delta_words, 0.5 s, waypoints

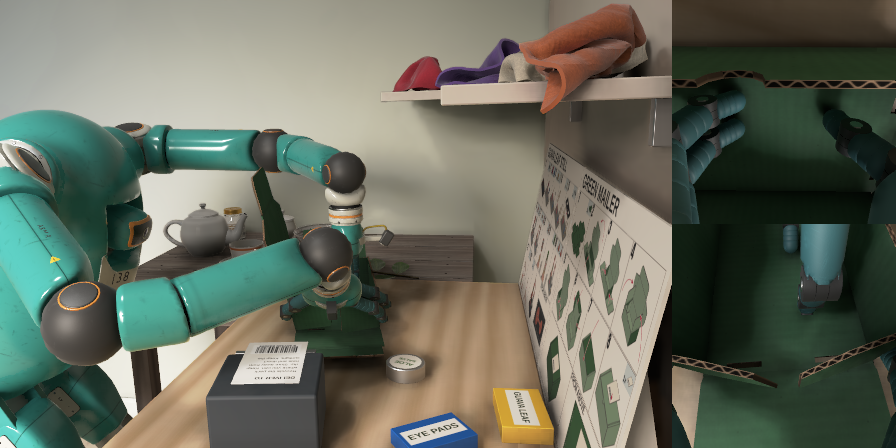R -14 351 936, 3 64 77, 100 -2 -2, 126, tips 0 -82 139, 12 85 139, -12 78 144. L 10 360 1018, 0 100 1, -3 1 -100, 57, tips 0 37 145, 12 -35 147, -12 -37 147. Base. Camera 1192, -1 21 98, 100 4 0

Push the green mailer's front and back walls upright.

R left 2 away 1 tipaway 0 close 5t500515508i500479509m500465508 L left 1 down 12 near 1 tipnear 1 close 1t500502500i500502501m500506500 B500500500
